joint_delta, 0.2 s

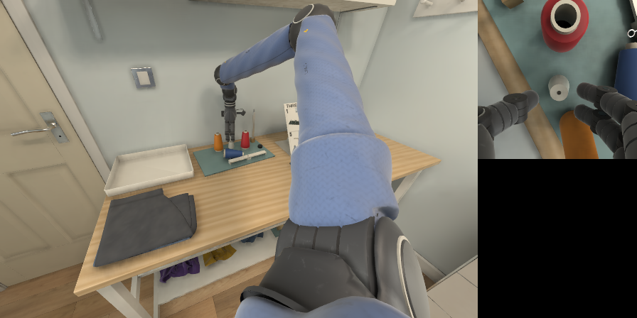R joints -37 129 8 78 -60 36 -21, 731 -786 865, 0 -1 -100, -59 81 0, 46, tips 0 -35 176, 15 33 178, -15 33 178. Torso joints 489. Base. Head -52 33. Camera 110 -78 1325, 52 -65 -55, -78 -62 0

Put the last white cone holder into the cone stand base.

R498499501501502498501499t500502500i500498500m500498500 B500500500 E501500
